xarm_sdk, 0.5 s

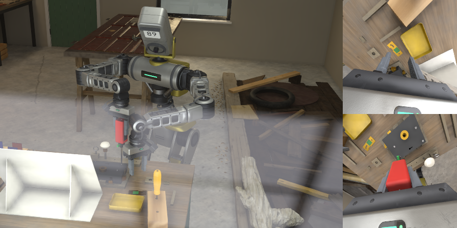R 424 68 217, 1 0 -100, 6 -100 0, 42. L 531 239 131, 0 0 -100, 94 -34 0, 48. Base. Camera 1733 1149 1027, -78 -49 -39, -55 84 3
right.set_servo_cartesian([424.3, 68.1, 217.1, 179.8, -0.3, 3.5])
right.set_gripper_position(324)
left.set_servo_cartesian([531.1, 239.2, 130.8, 180.0, 0.1, 70.2])
left.set_gripper_position(368)
base.move(0.0, 0.0, 0.0)

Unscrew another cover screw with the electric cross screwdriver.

right.set_servo_cartesian([458.5, 78.9, 233.8, 180.0, 0.1, 3.5])
right.set_gripper_position(244)
left.set_servo_cartesian([532.2, 239.4, 129.8, 180.1, 0.2, 70.2])
